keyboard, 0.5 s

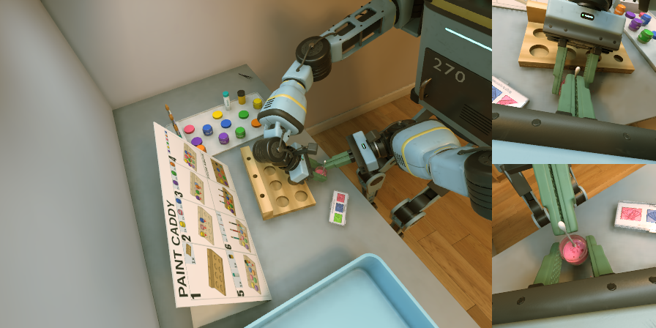R 177 663 442, 76 65 6, 7 1 -100, 35. L 195 624 444, -90 44 -8, -8 0 100, 1. Base. Camera 683, -7 80 59, 100 8 0

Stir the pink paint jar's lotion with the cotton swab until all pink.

R> x4 L> d1 s13 x1
